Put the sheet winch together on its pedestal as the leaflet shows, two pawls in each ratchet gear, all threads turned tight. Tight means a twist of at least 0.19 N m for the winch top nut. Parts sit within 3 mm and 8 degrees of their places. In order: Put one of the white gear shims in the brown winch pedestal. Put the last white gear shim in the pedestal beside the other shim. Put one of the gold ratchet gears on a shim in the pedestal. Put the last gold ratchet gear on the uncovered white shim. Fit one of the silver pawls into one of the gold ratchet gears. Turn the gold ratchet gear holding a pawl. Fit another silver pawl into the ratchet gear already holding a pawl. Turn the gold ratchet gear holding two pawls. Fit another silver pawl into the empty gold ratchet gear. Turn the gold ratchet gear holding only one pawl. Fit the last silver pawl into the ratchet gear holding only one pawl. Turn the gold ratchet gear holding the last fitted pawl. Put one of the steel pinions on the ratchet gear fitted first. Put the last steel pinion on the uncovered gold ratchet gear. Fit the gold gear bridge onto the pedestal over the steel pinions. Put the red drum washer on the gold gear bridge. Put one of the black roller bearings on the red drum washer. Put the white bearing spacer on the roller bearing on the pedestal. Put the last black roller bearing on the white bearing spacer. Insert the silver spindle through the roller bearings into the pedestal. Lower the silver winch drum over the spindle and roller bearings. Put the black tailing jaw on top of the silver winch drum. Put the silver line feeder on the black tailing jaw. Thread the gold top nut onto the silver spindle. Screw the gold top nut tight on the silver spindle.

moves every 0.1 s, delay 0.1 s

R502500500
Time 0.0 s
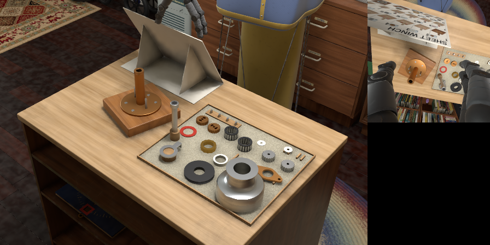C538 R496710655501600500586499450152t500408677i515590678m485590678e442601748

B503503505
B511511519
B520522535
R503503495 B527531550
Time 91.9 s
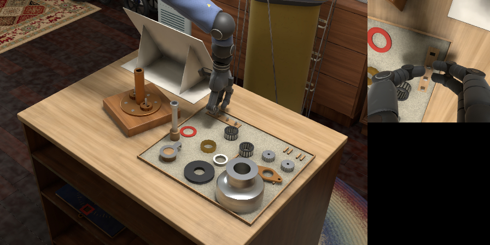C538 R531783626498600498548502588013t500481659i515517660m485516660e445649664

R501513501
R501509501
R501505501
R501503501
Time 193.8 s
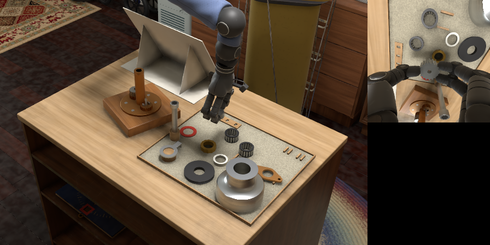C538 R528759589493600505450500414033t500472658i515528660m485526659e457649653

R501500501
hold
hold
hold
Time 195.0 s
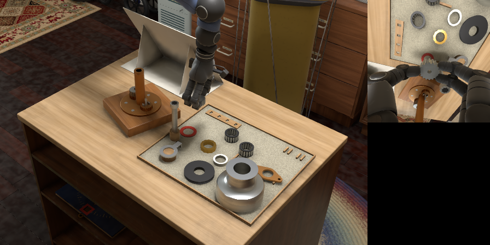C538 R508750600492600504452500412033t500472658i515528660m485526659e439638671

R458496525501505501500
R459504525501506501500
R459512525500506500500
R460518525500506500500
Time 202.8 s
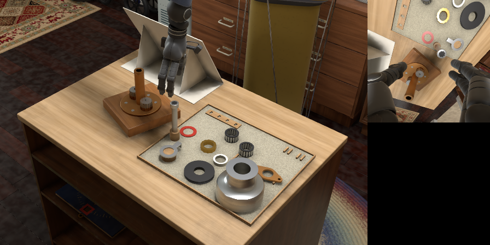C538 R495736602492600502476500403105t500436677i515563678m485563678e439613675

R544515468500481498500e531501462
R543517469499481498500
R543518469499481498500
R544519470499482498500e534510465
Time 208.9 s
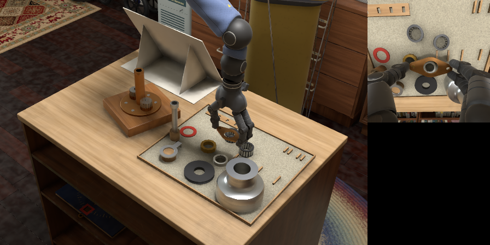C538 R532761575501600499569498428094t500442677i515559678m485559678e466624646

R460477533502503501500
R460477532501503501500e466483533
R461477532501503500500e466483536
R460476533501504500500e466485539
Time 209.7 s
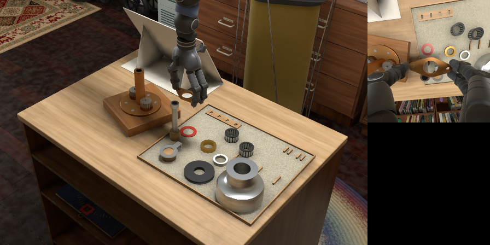C538 R497743603501600499562498422094t500442677i515559678m485559678e435612681

R458485535501504501500e473498546
R458486534501503500500e475497548
R458487535501504500500e476498551
R458490535501504501500
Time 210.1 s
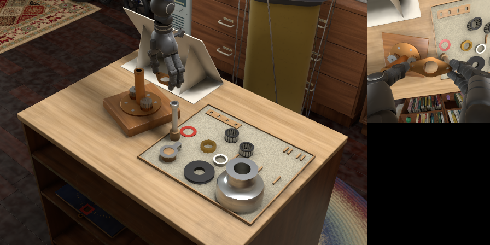C538 R479737618501600499558499418094t500442677i515559678m485559678e423611703

R459494534501504501500
R463501532501503500500
R468506527501503500500e487509538
R479509518
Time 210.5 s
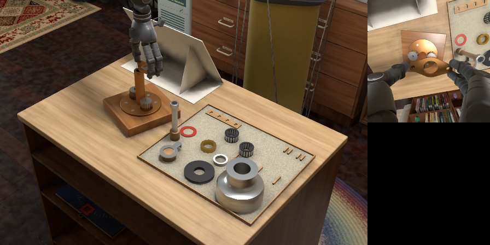C538 R462736632502600500553499415094t500442677i515559678m485559678e416615722

R490507509
R497504504
R500501502500500501500
hold
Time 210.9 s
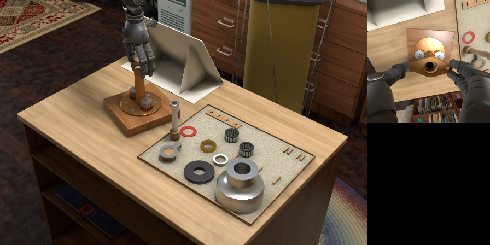C538 R459739634501600500553499415094t500442677i515559678m485559678e415617725

hold
hold
hold
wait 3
R502502502e499506504
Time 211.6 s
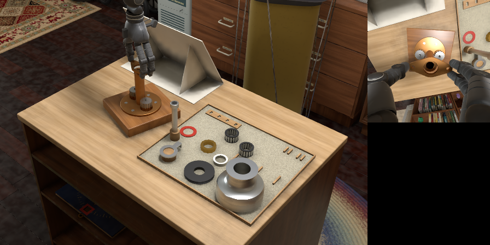C538 R459739634501600500553500415094t500442677i515559678m485559678e415616725

R502504503
R501504503
R501502501
R501502500
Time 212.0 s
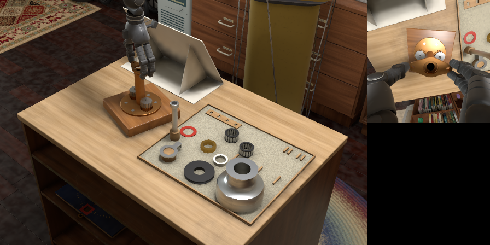C538 R459740635501600500553499415094t500442677i515559678m485559678e414618726

hold
R502500500
hold
R503500501
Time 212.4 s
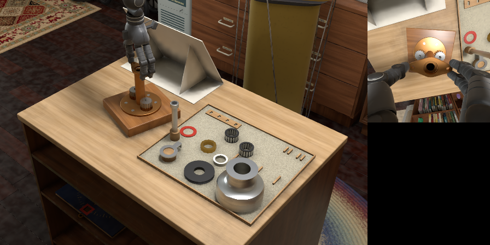C538 R459741634501600500553500415094t500442677i515559678m485559678e415618725

R502500502
R501500503
hold
R500500501
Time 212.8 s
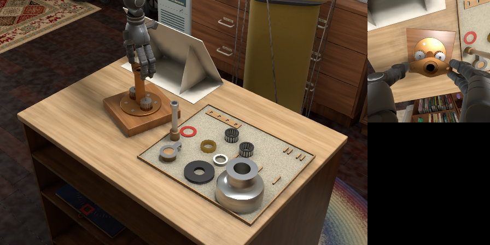C538 R459741635501600500553499415094t500442677i515559678m485559678e414619726

hold
R500501500
hold
hold
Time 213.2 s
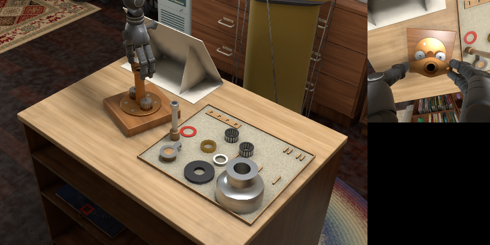C538 R459741635501600500553499415094t500442677i515559678m485559678e414619726

R502501501
hold
hold
R502499501
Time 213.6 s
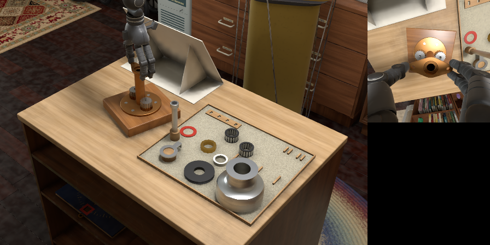C538 R459741635501600500553499415094t500442677i515559678m485559678e414619726

R502497501
R502496501
R501495500
R501495500
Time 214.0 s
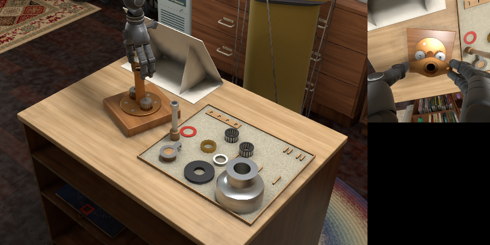C538 R459740635501600500553499415094t500442677i515559678m485559678e414618726

R501495501
hold
hold
hold
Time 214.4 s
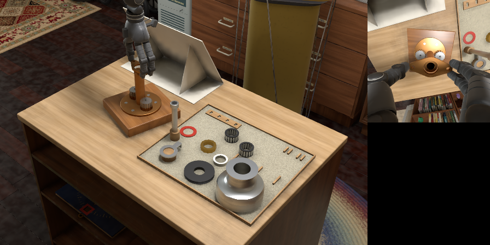C538 R459739635501600500553499415094t500442677i515559678m485559678e414618726

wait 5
R502502501500501501500
R502504501
R502504501500500501500
R502503501
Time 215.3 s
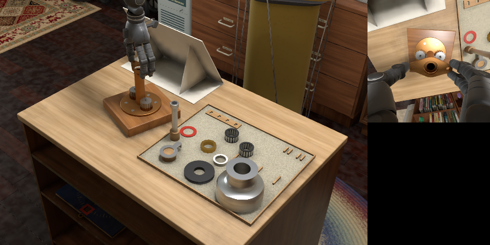C538 R459740635500600500552500415094t500442677i515559678m485559678e415618725

hold
R502501501
R502500501
R501500502
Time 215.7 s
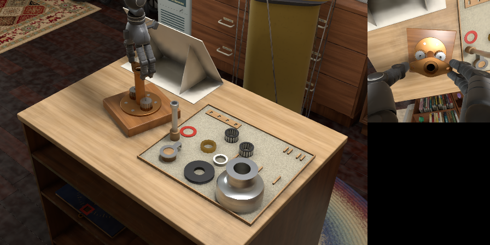C538 R459741635500600500553500415094t500442677i515559678m485559678e415619725

hold
R500500501
R500500500
R500500499
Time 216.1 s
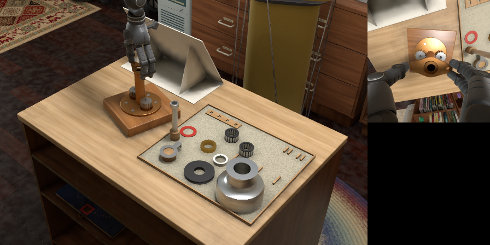C538 R459741635500600500553500415094t500442677i515559678m485559678e415619725

R501500499
R502500499
R503500500
R503500501
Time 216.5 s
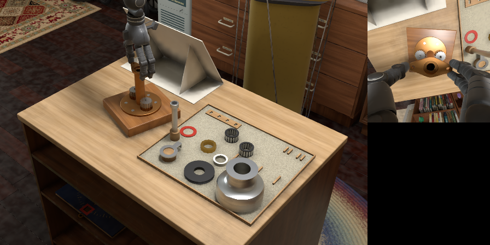C538 R459741634500600500553500415094t500442677i515559678m485559678e415619725

R502501502
hold
hold
R501510502
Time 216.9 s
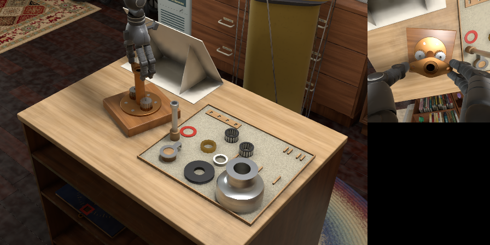C538 R459741634499600500553500415094t500442677i515559678m485559678e415619725

R501521502e500506497
R501536501e501511491
R502544499t500524497i500486499m500485499e501515489
R503542498t500497500i500506500m500506500e499524493
